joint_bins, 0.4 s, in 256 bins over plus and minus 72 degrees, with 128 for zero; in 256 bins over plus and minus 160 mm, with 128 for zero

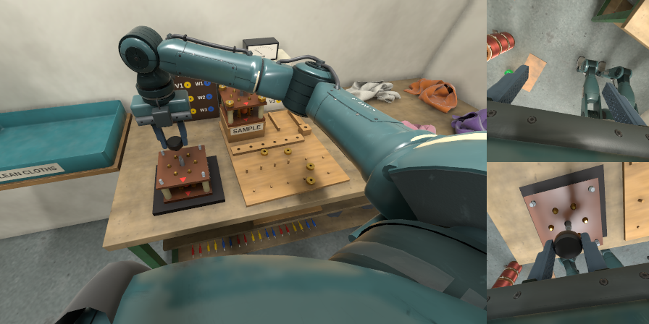R joints 82 21 -73 83 81 -103 77, 508 -78 179, 0 0 -100, -29 -96 0, 38. L joints 0 115 17 117 120 -93 32, 332 365 313, 0 0 -100, 0 -100 0, 110. Torso joints 387. Base. Head -30 48. Camera 98 -39 514, 58 -34 -74, -50 -87 0

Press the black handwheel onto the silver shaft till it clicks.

124 128 127 128 126 131 127 3 128 128 128 128 128 128 128 255 128 128 128 128 128 128
